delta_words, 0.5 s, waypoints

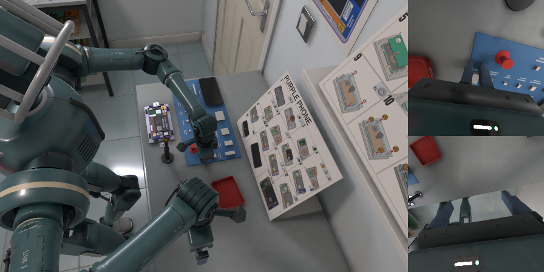R 8 722 219, 0 100 0, 22 0 -98, 110. L 34 987 579, 0 100 1, -21 -1 98, 15. Base. Camera 1004, 3 82 57, 100 -4 0

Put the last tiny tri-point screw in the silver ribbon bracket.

R right 0 L right 4 near 16 tipaway 0 open 1 B500500500
